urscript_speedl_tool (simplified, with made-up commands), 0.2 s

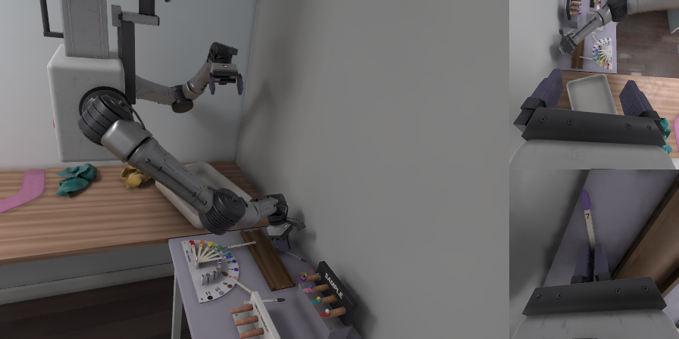R 227 795 984, 38 89 -23, -51 0 -86, 7. L -60 308 1252, 26 60 -76, -95 4 -30, 94. Base. Camera 1614, 6 45 89, 99 -14 0

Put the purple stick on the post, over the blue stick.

right: speedl(in_tool([0.013, 0.000, -0.027, 0.00, 0.00, 0.00]), a=5)
right: rq_move(255)
left: speedl(in_tool([0.000, 0.000, 0.000, 0.00, 0.00, 0.00]), a=5)
left: rq_move(0)
set_base([0.000, 0.000, 0.00])
